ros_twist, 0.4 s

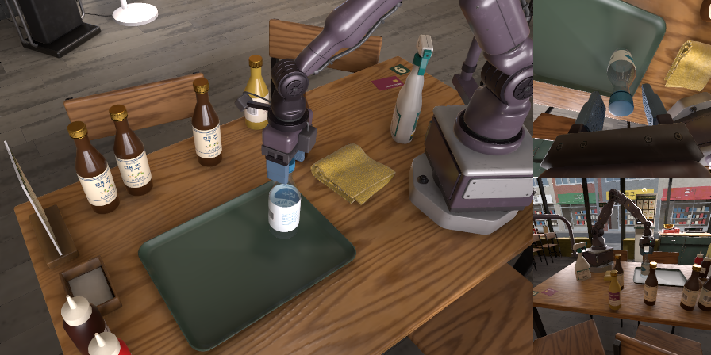R 411 91 192, 0 0 -100, -50 -87 0, 58. Camera 464 694 763, -2 -71 -71, -100 3 0

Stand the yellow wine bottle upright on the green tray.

twist: {linear: {x: 0.011, y: -0.082, z: 0.117}, angular: {x: 0.00, y: 0.00, z: 0.00}}
gripper: {position: 0.058}
